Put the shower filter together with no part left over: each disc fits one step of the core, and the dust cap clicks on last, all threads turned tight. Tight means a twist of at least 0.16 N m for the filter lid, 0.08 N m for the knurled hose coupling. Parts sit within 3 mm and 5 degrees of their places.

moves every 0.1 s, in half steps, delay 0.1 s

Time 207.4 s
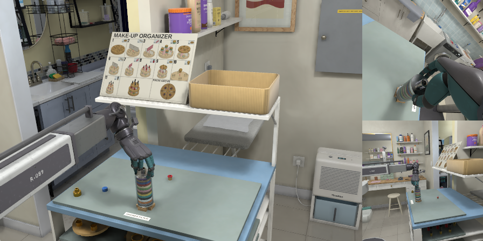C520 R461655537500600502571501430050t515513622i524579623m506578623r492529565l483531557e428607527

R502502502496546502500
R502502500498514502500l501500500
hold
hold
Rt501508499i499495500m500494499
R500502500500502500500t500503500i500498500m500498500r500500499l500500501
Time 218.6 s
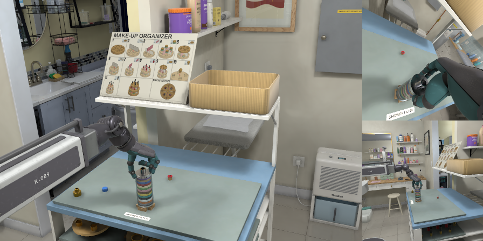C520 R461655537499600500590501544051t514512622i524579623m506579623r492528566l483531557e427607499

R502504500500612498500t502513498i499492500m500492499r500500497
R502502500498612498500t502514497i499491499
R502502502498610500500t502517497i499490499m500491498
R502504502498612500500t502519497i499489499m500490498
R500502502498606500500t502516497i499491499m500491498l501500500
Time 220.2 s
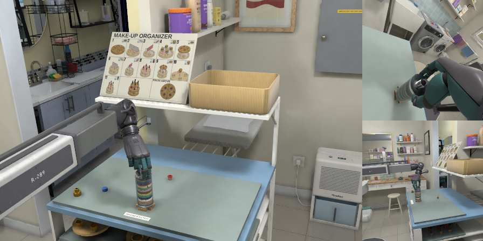C520 R460656537500600500546500411054t515511623i524580623m506580623r492528565l483531556e435607537

R502504502500486500500t500496500i500504500m500505500
R502504502500450500500t501494499i500507500m500510500r500501504l499501504
R502502500500422500500t501497500i500507500m500507500r499501506l499500505
R502502498500410500500t500499500m500503500l499500509
R502502500500408500500t500501500i500501500r499502508l500500505
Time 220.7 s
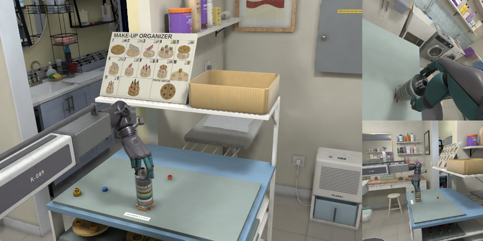C520 R461656537500600500571500430067t515506622i524587623m506588623r492529568l482531559e430607531

R502504500500408500500l500501508
R504504500502410500500r500502505
R502504500502410500500l500501505
R502502500502422500500r500500501
R502502500502458500500
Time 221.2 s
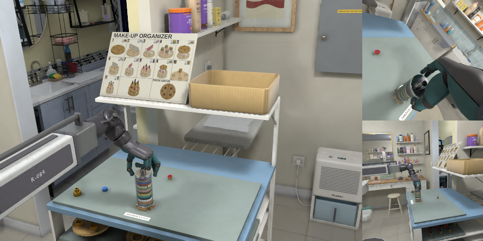C520 R461656537499600499600501507066t515507622i524588623m506588623r491532577l482532569e424607509

hold
R502504502500498500500
hold
hold
Rt500503500m500497500
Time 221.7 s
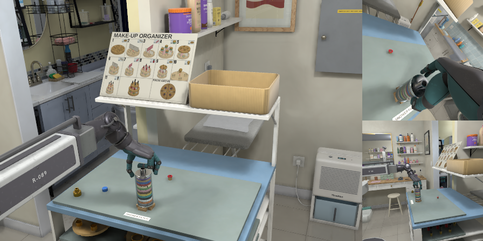C520 R461655538500600500597500525066t515507622i524588623m506588623r491531578l482532570e425607504

Rt500507500i500496500m500494500
Rt500510500i500493500m500491500
Rt500509500i500490500m500495500
Rt500496500i500497500m500495500
Rt500498500i500501500m500498500
Rt501513498i499496500m500492498r500499497l501500499
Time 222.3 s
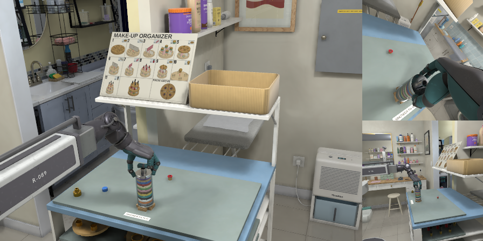C520 R461655538500600500597500525053t515512622i524581623m506580623r491531578l482532570e425607504

Rt502527494i499488499m500487496r500499496l501499496
R502502500500512500500t503533491i498483498m500482495r500499496l502499496
R502502500500538500500m500482495r500499496l502500496
R502502500500562500500t502532491i498483498m500480495r500499496l502500496
R502502500500572500500t502531491r500499496l501500496
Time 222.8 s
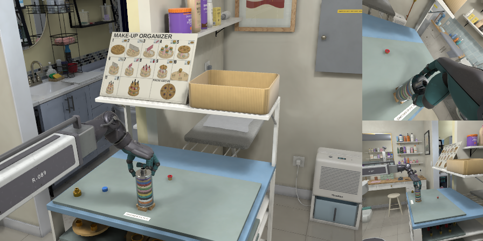C520 R461656537500600500599500513049t515514622i524579623m506578623r492530574l483531565e424607507

R500502500500572500500t502528492i499486498m500483495r500499496l501499496
R502502500500566498500t502524494i498488499m499486496r500499496l500499496
R502502500498560500500t504520496i498491499m499488497r500499496l500500497
R502502500498552500500t506516497i498493500m499489498r500499496
R502502500498540500500t508513498i498494500m499490498r500500496l500501498
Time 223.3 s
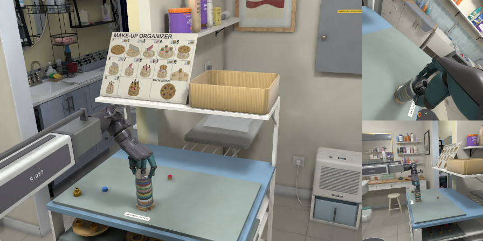C520 R461656537500600501588500453049t511514622i525578623m506578623r492529569l483530559e426607523

R500502500500522500500t508512498i498495500m499491498r500500496
Rt509512498i498494499m499489497
Rt509513498m499488497r500500497
Rt508521496i498489499m499484496r500501498l501500501
Rt505513498i499494500m499491498r500500499
Rt500502500i500499500m500499500r500500501l500500501
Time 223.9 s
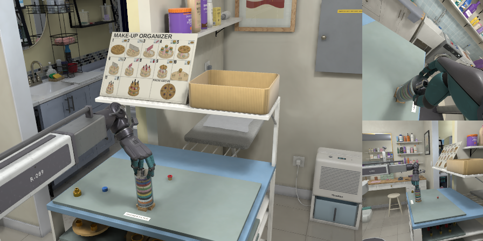C520 R461656537500600501579500439049t513514622i525578623m506579623r492529565l483531557e428607528

Rt500499500i500501500m500501500l499500500
Rt500499500i500501500m500501500
R502504500i500501500m500501500
Rt500499500i499501500m500501500l501500500
Rt500495500i499505500m500504500
Rt502492500i499508500m500507500r500500503l500500502
Rt502494500r500499505l500499506
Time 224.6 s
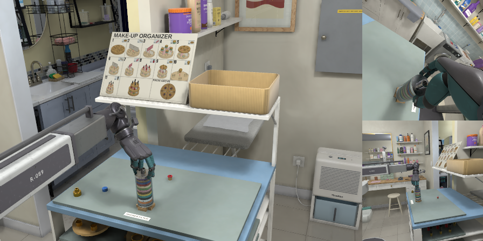C520 R461656537500600501578500438056t512511622i525582623m507582623r492529565l483531556e428607528

Rt502499500r499502509l500500507
R502502500500484500500r499502508l500501509
R502502500500442502500i500499500r500501503l500502508
R502502500498424500500t501501500r500501503l500501503
R502502500500452498500r500501502l500501502
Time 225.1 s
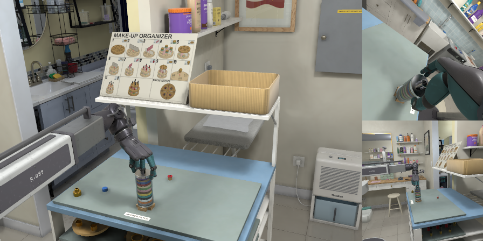C520 R461656537500600500588501453066t514507622i524588623m507588623r491530575l483531567e426607523

R502502502500484500500l500501502
Rr500501501
R502504500l500500502
hold
Rt500501500i500499500m500499500l500500502
Rt500504500i500495500m500496500
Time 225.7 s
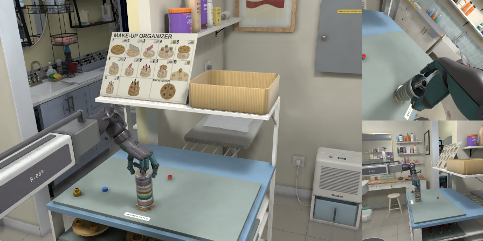C520 R461656537500600500596500473065t515507622i524588623m507588623r492531578l482532570e424607518

Rt500508500i500492500m500492500
Rt500510500i500495500m500495500
Rt500500499i500496500m500495500
Rt500499499i499498500m500497499
Rt501513498i499492500m500491498r500499497l501500498
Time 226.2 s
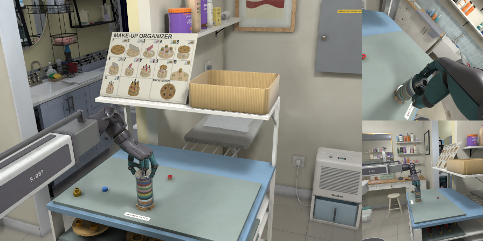C520 R461656537500600500596500473054t515511622i524580623m507581623r492532578l482532570e424607518

Rt502528495i499487499m499487497r500499496l501499496
Rt502533492i499484498m499485496r500499496l502499496
R502502500500516500500r500499496l502499496
R502502500500534500500t502533490i498481497m500481495r500499496l501499496
R502504500500540500500r500499496l501499496
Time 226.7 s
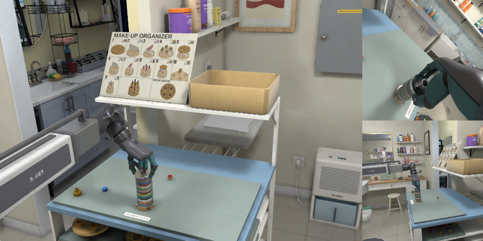C520 R461655537500600500594500466049t513514622i525578623m506580623r492530574l483531565e424607519

R502504500500536500500t506530492i498484498m500482496r500499496l501499496
R502502500500522500500t508526493i497487498m499484496r500499496l501500497
Rt510522495i497490499m499486497r500499496l501500497
Rt511516497i498493499m499489498r500499496
R502504500500502500500t512512498i498495499m499491498r500499496l500501498
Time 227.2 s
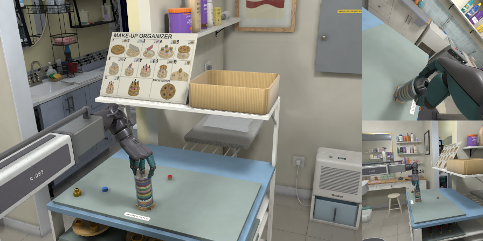C520 R461655537500600500585500448047t510515622i525576623m507580623r492529569l484530559e426607525

Rt510509499i498497500m499492499r500500496
Rt506508499l500501499
Rt502505499i499498500m499495499r500500499
Rt499501500i500499500m500499500r500500501l500499501
Rt498500500i501500500m500501500
Rt499499500i500501500r500500501
Ri500501500m500501500
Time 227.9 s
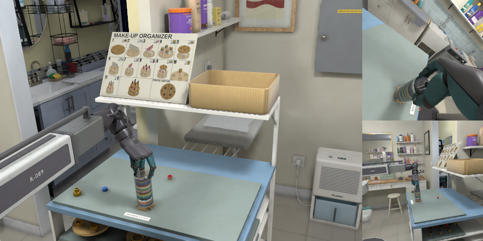C520 R461655537500600500585500447050t515514622i524577623m507582623r492528567l483530558e426607525

Rt500499500i500502500m500501500
Rt500495500i500504500m500504500
Rt500492500i500511500m500507500r500500503l500501504
Rt500491500i499515499m500509500r499501505l500500505
Rm500506500r499501505l499501509
Rt500498500i499504500
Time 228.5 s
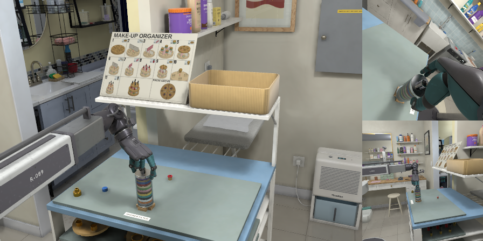C520 R461656537500600500585500447070t515505622i524590623m507590623r492529571l483530562e426607525

Ri500499500r500501503
Rr500501503
Rr500501503l500501502
Rl500501502
Rr500501502l500501502
Rl500501503
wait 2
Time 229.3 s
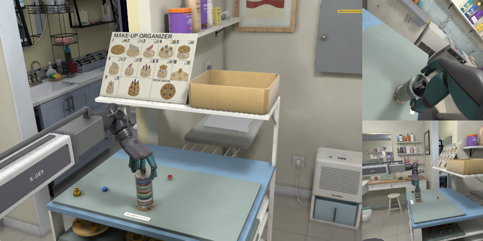C520 R461656537500600500585500447072t515504622i524591622m507591623r492531578l482532570e426607525

R504500506
R511492521500494500500
R523492543500488502500
R534508564500484502500
R541524578500480502500
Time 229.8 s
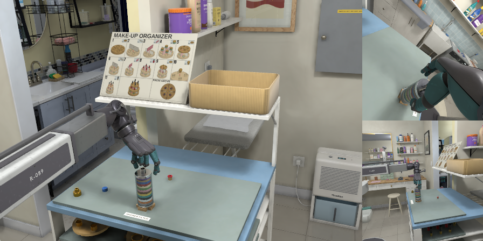C520 R464654544499600500588501452072t515504622i524591622m507591623r492531578l482532570e428606529

R543534584500480500500
R543538584502480500500
R543542584502478502500
R541546582502474502500
R537550580502472502500
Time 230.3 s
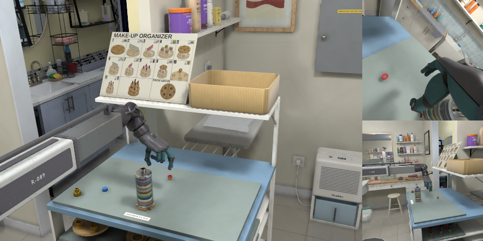C520 R474663566498600500595502470072t515504622i524591622m507591623r492531578l482532570e438612546

R532556574502470502500
R528562566502468502500
R521560555502472500500
R514552535502482500500
R507536518502490500500
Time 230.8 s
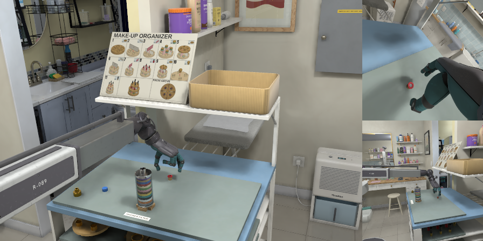C520 R481678584497600499600503495072t515504622i524591622m507591623r492531578l482532570e445624558

R502520506
R500508500502498500500
hold
hold
R502502500
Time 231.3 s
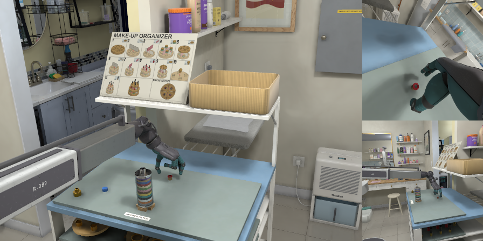C520 R481681585497600500600503499072t515504622i524591622m507591623r492531578l482532571e446628558

Rt500501500i500495501m499499500
R500514502t500505500i500491501m499496500
R498530504t500508500i500489501m500493500
R498536504t500510500i500490500m500490500
R500534502t500509500i500492500m500489500
R502522500t500507500i500494500m500489500
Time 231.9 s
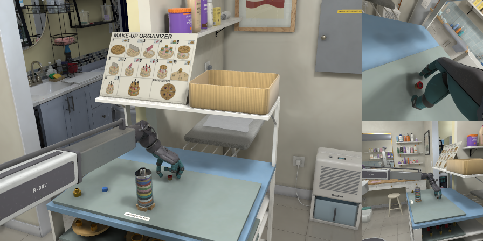C520 R481686586497600500600503498052t515513622i524578623m506583623r492531578l482532571e446632559

R502510500t500506500m500495500
Rt500503500m500498500
R500506500500500502500t500502499i500496499m500494499r500500498l501500499
Rt501513496i499490498m500487497r500499496l501499497
Rt502521494i498481497m499482496l502499496
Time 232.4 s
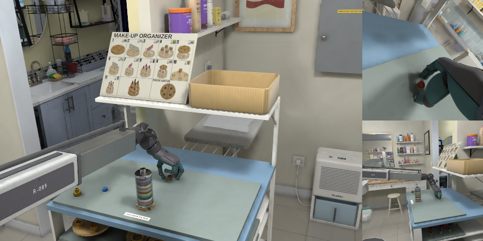C520 R481688586497600500600503498039t515520622i524571623m506577623r492531578l482532570e446634559

R498498500t501509498i499488499m500490498r500499496l502500496
R496490500t499494502i500496500m500500501r500499496l502500496
R498490498i501499500m500502502r500499496l501499496
Rr500499496l500499497
Rt500498501i500497500r500500496l500500499
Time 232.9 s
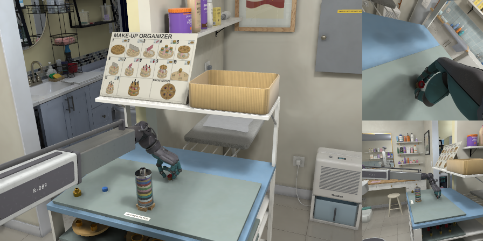C520 R480686586497600500600503498022t515526621i523560622m506566622r492530572l483531563e445633559

Rm500499500r500500498l500501501
Rt500501500i500497499l500501502
Rt500502500i500496499m500498500r499500500
Rl500500502
hold
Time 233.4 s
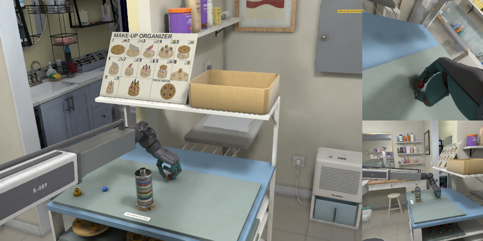C520 R481686586497600500600503498020t515526621i524559622m506564622r492530571l483531563e445633559

hold
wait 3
R500500500
R500496500
R500492500
R502490498i499501500
